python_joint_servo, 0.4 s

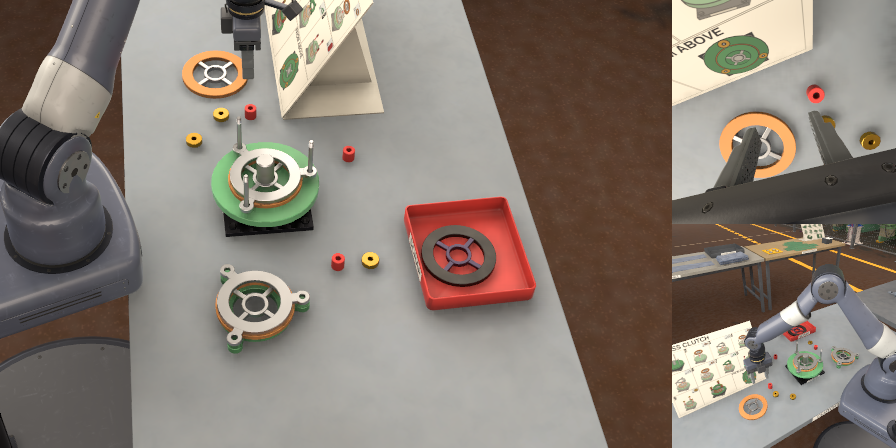R joints -33 51 77 -1 52 55, 493 274 895, 1 -1 -100, -38 -93 0, 52. Torso joints 541. Base. Camera -95 -1137 2277, 31 56 -77, 90 -44 5
arm.servo_j([-0.568, 0.888, 1.345, -0.011, 0.904, 0.962])
arm.gripper.move(0.052)
torso.move(0.541)
base.move(0.000, 0.000, 0.000)

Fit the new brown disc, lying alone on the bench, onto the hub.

arm.servo_j([-0.709, 0.989, 1.250, -0.002, 0.896, 1.110])
